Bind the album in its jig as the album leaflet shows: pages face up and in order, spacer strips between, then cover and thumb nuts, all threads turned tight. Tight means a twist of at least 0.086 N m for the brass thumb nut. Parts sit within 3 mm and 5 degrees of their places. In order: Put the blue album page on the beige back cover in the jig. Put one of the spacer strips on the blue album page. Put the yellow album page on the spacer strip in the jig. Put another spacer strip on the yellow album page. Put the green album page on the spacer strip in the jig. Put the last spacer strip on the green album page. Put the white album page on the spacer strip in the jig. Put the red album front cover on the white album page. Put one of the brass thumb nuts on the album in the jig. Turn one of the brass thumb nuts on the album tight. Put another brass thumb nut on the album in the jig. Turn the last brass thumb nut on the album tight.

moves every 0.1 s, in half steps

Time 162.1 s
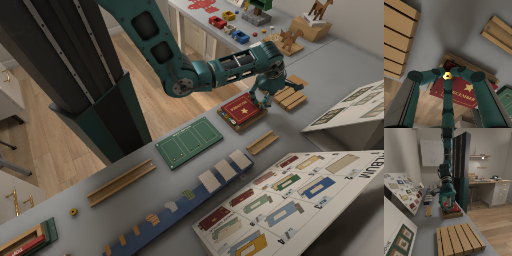C555 R569635374500600500414500449014t500485652i512507652m486508653e492575343

R500500500499504498500
hold
hold
Rt500506497i491495495m510494495
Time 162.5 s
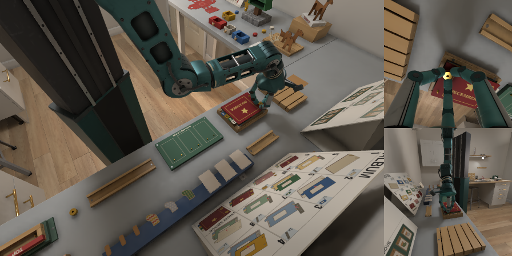C555 R569635374501600500413501450014t500485652i513507652m486508653e491575343

R500500500500492500500t500502499i497498498m504498498
R500500500499458503500t500499500i501500500m499500500
R499500498499422503500t500499500m499501500
R499500498500402500500t500498500i501501500m498501500
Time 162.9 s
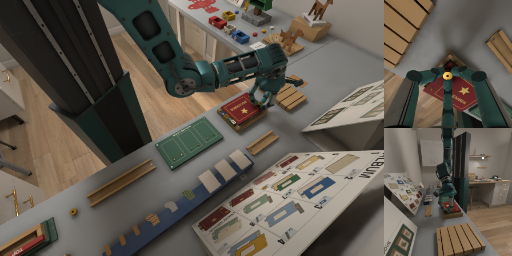C555 R569635374500600499430499428017t500483652i514508653m485509653e494574343

R500500500502396499500t500498500i502501500m498501500
R500500500503394501500t500498500m498501500
R502500499501396502500i502501500m498501500
R502500499500396500500i502501500m498501500
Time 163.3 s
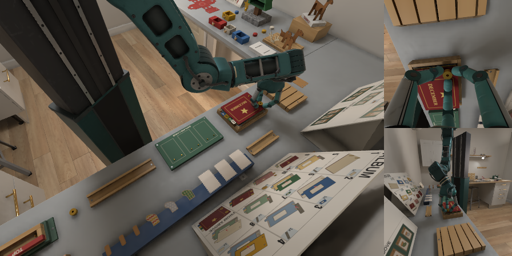C555 R569635374500600500497500400021t500480652i516509653m483510653e504570343

R503500501500396500500i502501500
R503500501501398502500
R500498500499398503500
R500498500500396500500
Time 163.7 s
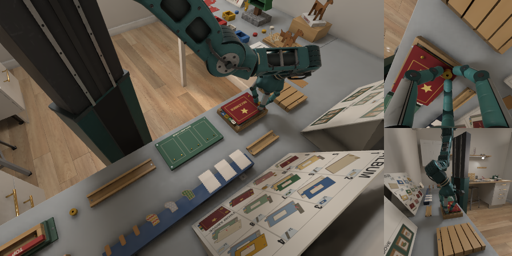C555 R569635374500600500572500431023t500480652i517510653m482510653e518561346

R500498500500402500500
R500498500501438502500
hold
Rt500499500
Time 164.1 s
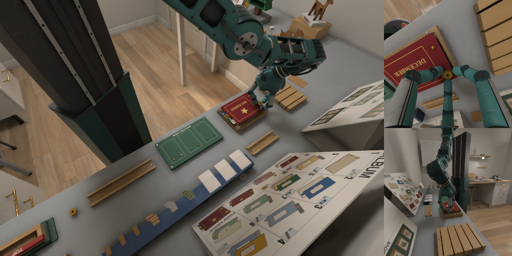C555 R569635374500600500593500462023t500480652i517510653m482510653e526552351

hold
R500500500
hold
Rt500505500i495497500m505497500
hold
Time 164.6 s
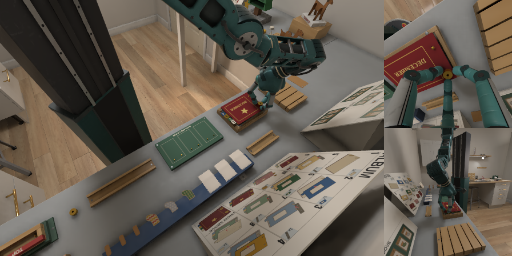C555 R569635374500600500592500462022t500480652i517510653m483510653e526552351

Rt500505500i495497500m505497500
Rt500499500m505497500
Rt500503498i495497497m505497497
Rt500508496i490494494m509495494
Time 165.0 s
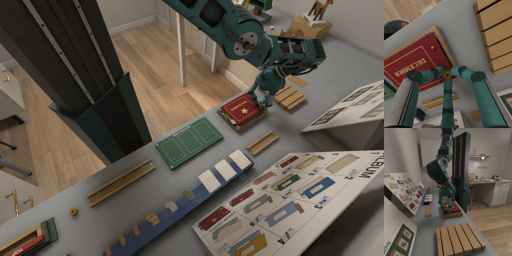C555 R569635374500600500592500462015t500483652i513508653m486508653e526552351

Rt500511495i487492492m512493492
hold
R500498500500522500500
R500500500499560498500
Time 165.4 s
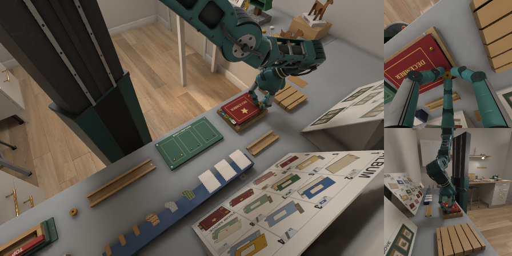C555 R569635374500600500588500452014t500484652i513507652m487508652e525553350

R500500500499590498500
R500500500500602500500
R500500500500604500500
R500500500500604500500
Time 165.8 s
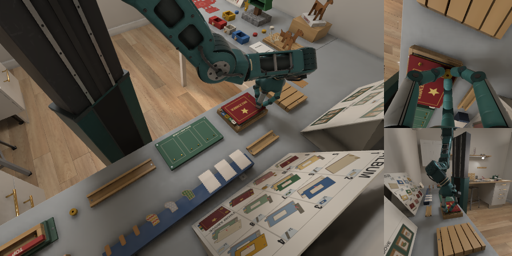C555 R569635374500600499534499406014t500484652i513507652m487508652e513564345

R500500500501604497500
R500500500501604497500
R500500500499604498500
R500500500500604500500
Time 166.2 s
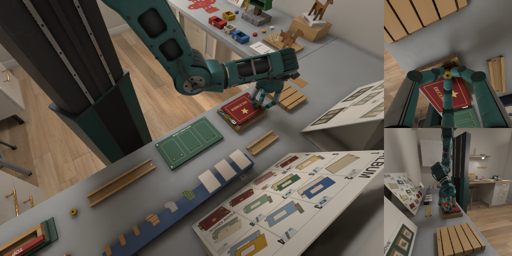C555 R569635374500600499461499408014t500484652i513507652m487508652e500572342

R500500500500604500500
R500500500499604498500
R501498502501580497500
R501498502501542497500
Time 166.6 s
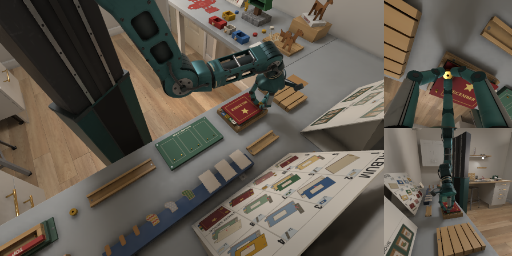C555 R569635374500600500414500449014t500484652i513507652m487508652e492575343

hold
hold
hold
R500500500t500504498i494496497m506496497
R500500500500492500500t500499500i499500500m501500500
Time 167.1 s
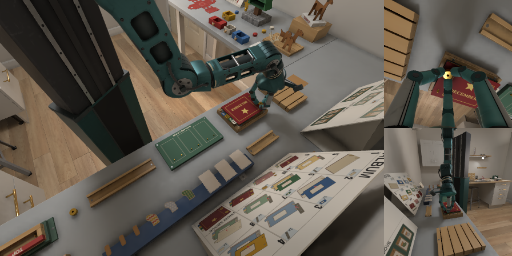C555 R569635374501600500413501450014t500484652i513508652m487508652e491575343

R500500500498460501500i501500500m499500500
R500500500499424503500t500499500i501501500m499501500
R500502500501398502500t500498500i501501500m498501500
R502500499501388502500t500498500i502501500m498501500
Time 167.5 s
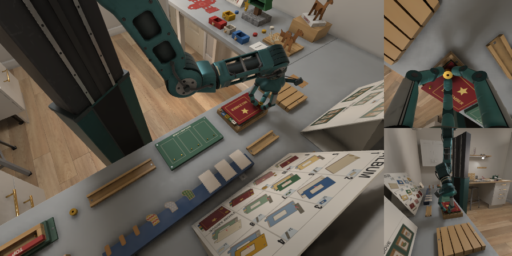C555 R569635374500600499445499417018t500482652i515509653m485509652e496574342

R500500500501384502500i501501499
R500500500501382502500i502501500m498501500
R502500499503384501500i502501500
R502500499501382502500
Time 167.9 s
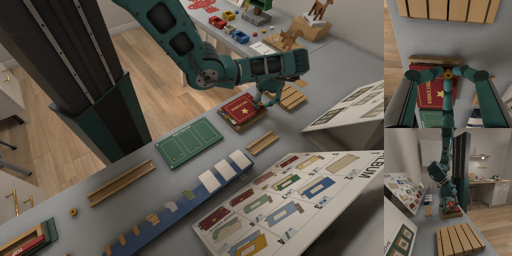C555 R569635374501600500525499403022t500480652i517510653m483510653e509567343

R500500500501384502500t500499500
R500498500499384503500
R498498501499418503500
R498498501500462500500
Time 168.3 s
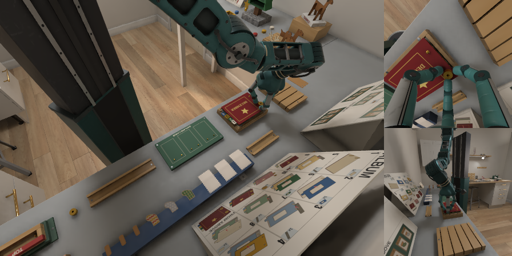C555 R569635374500600500582500443023t500480652i518510653m483510652e523556349

R499500498500490500500
hold
hold
R500500500
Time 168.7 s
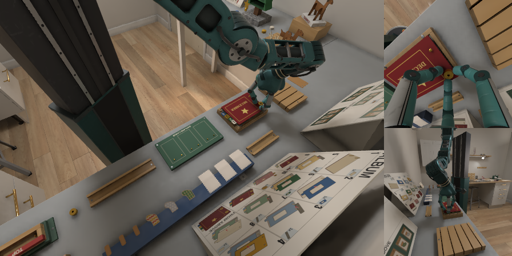C555 R569635374500600500587500450024t500480652i518510653m483510652e524555349

hold
Rt500503500i496498500m503498500
Rt500504500i495497500m504498500
Rt500504500m504497500
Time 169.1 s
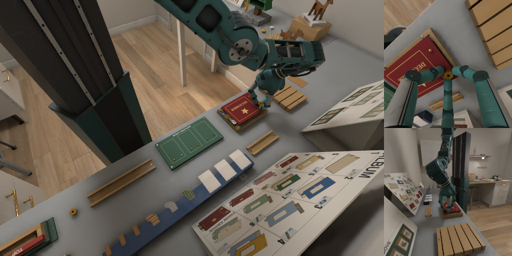C555 R569635374500600500587500450019t500482652i515509653m485509653e524555349

Rt500504500m505497500
R500500500t500504500i499500499m500500499
Rt500503499i493496497m506497497
Rt500508495i486492492m513493492
Rt500510494i483490491m516491491
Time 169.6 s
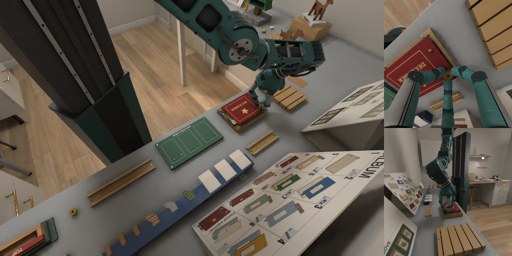C555 R569635374500600500587500450014t500485652i514508652m486508652e524555350

R500500500500512500500
R502500499500548500500i485492492
R500500500499580498500
R499500498499594498500m516491491
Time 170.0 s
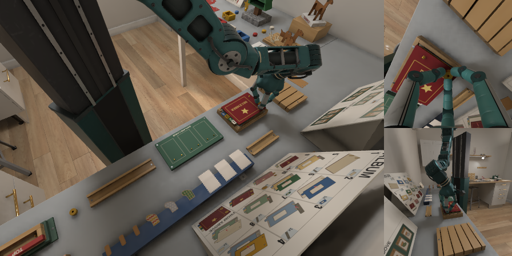C555 R569635375500600499561499421013t500485651i513507652m486508652e519560347

R499500498500596500500t500511494i483491490m518490489
R499500498502598499500t500512494i482490489m519489489
R499500498502598499500t500514493i480489488m521488487
R499500498500598500500
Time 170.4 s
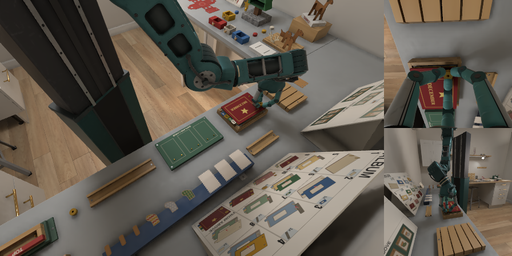C555 R569635374500600500496500400013t500486651i513507652m487508652e506569343

R500500500499596498500
R498500501499596498500
R497500499499598498500t500511494i482491489m518489489
R497500499500598500500t500513493i480489488m521488487
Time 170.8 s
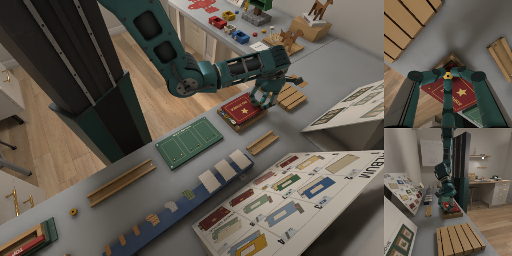C555 R569635374500600500433500426013t500486651i513507652m487508652e495574342

R498500501499586498500i480489487
R499500503499550498500i480489488
R501500502499518498500i480489488
hold
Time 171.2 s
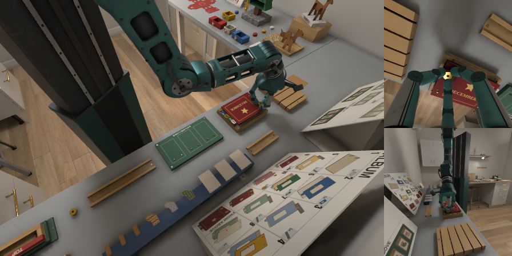C555 R569635374501600500413501450013t500486651i513507652m487508652e491575343

hold
Rt500509496i486493493m514492493
Rt500502499i497498498m503498498
R500500500500500500500t500499500i501500500m499500500
R500500500500492500500t500499500i501501500
R498502501501462502500t500498500i501501500m499501500
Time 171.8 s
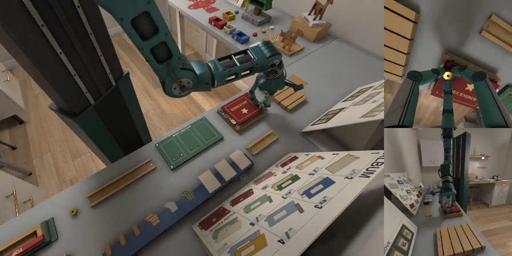C555 R569635374501600500415501448017t500484652i515508653m485509653e491575343

R498502501499432503500t500498500i502501500m498501500
R499500498500414500500t500498499i501501499
R502500499500408500500t500498499
R502500499501406502500t500499500
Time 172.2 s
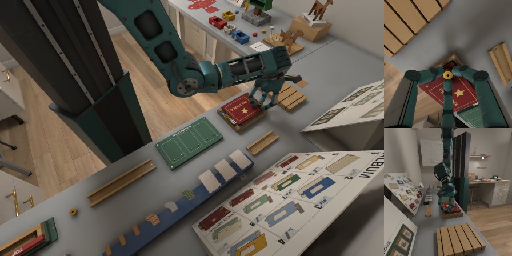C555 R569635374500600499447500415020t500482651i516509652m483510653e497573342

R502500499501406502500t500500501i502501500
R502500499503406501500
R502500499500412500500
R500498500500444500500m499501500
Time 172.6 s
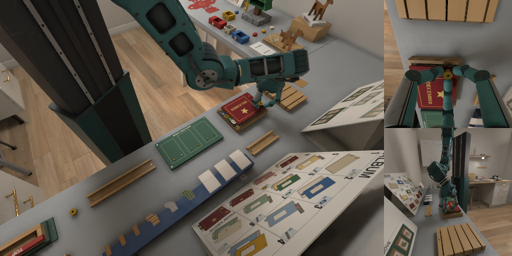C555 R569635374500600500519500402022t500481652i518510652m483510652e508568343

hold
R500500500t500499500
R500500500500500500500
hold
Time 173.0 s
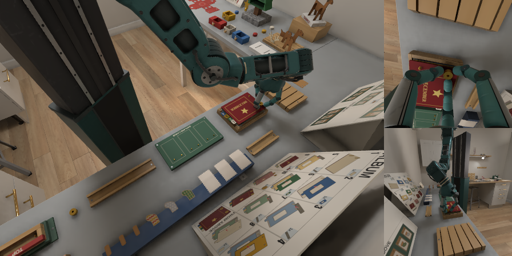C555 R569635375500600500529500404023t500481652i518510652m482510653e510567344

Rt500499500
Rt500502500i498499500m503499500
Rt500504500i496498500m504497500
hold
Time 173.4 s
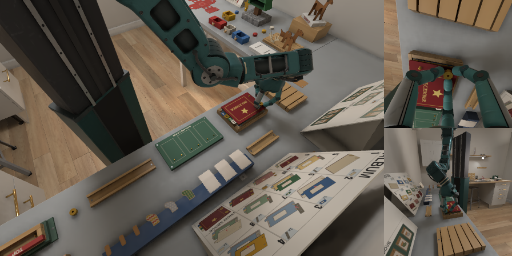C555 R569635375500600500529500404018t500483652i516509652m485509653e510567344

Rt500504500i496498500m505497500
Rt500499500i496498500m500500499
Rt500503499i496498498m505497498
Rt500509496i489494494m512493493
Rt500512494i486492491m516491491
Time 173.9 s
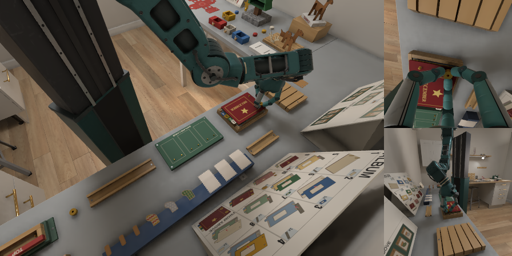C555 R569635374500600500529500404014t500484652i513508652m486508652e510567344

R500500500500506500500
R500500500500538500500t500510495m514492492
R502498499500572500500
R500498500500590500500
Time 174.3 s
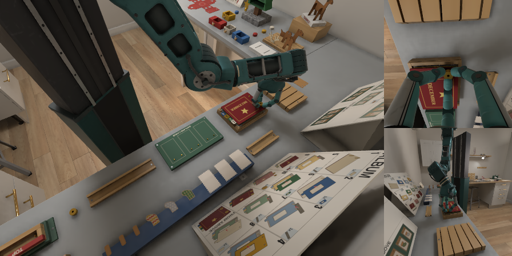C555 R569635374500600500495500400013t500485652i513508652m486508652e506569343

R500500500499594498500t500511494i485491491m516491491
R498500501499594498500t500513494i484491491m518489489
R498500501499594498500t500514493i483490489m521488487
R498500501499594498500
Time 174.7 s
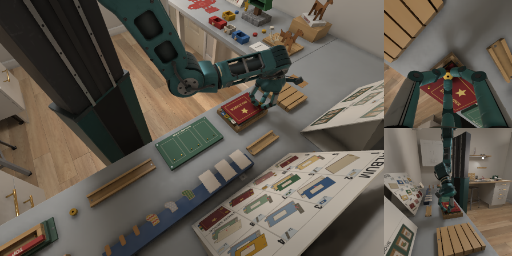C555 R569635374500600500434499425013t500486651i512507651m486508652e495574342

R498500501501588497500m520488487
R498500501501556497500
R499500503499522498500
hold
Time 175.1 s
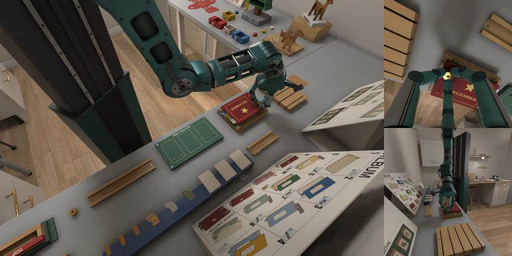C555 R569635374501600500413501450013t500486651i512507651m486508652e491575343

R500500500
Rt500510495i487493492m516491491
R500500500500502500500t500503499i495497498m506497498
Rt500499500i501500500m499500500
Rt500499500
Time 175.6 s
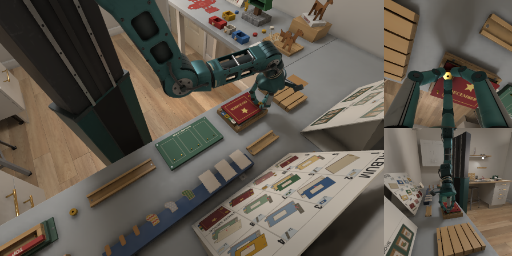C555 R569635374501600500413500450014t500485652i513508652m485508653e491575343

Rt500498499i501501499m499501499
Rt500498499i502501499m498501499
Rt500497500i503502500m497502500
hold
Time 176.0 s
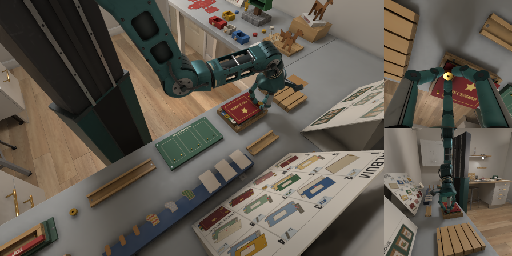C555 R569635375501600500413500451021t500482651i516509651m482510652e491575343

hold
Rt500498501i502501501
hold
Rt500498501
hold
Rt500499500
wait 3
R500500500500496500500
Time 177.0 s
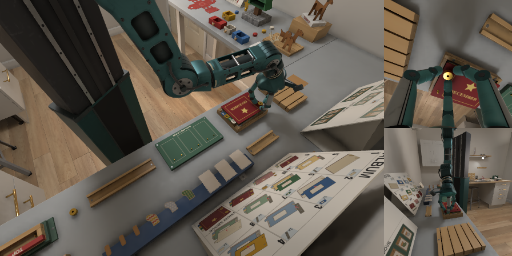C555 R569635375501600500413500450026t500478652i518510652m481511652e491575343

R497500499500466500500
R499500498499428503500
R499500498501402502500
R502500499501390502500
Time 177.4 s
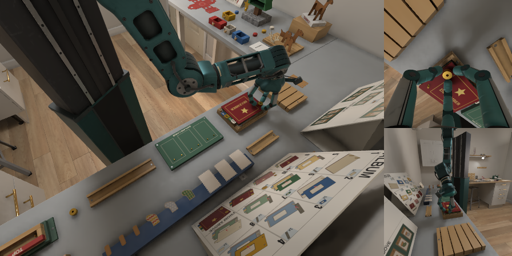C555 R568635374500600500450499413026t500478652i518510652m481511652e495574342

R503500501502410499500
R503500501502452499500
R500500500
Rm501500500
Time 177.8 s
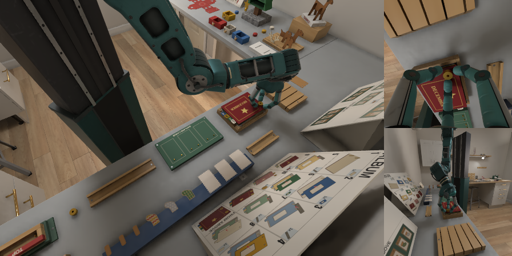C555 R569635375500600500479500402026t500478652i518510652m482511652e501572342

hold
Rt500505500i496498500m504498500
Rm504498500
Rt500505500i496498500m504498500
